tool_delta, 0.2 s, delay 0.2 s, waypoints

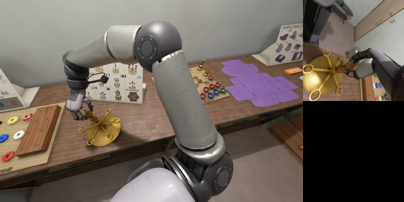R -263 369 205, 0 100 0, -29 0 -96, 23, tips 13 22 104, 20 57 105, 5 57 105, -8 34 54. Base. Head -31 54. Camera 557, 0 81 59, 100 0 0

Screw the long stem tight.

R501501501500501510484t500515496i499492498m500493497r500500498 B500500500
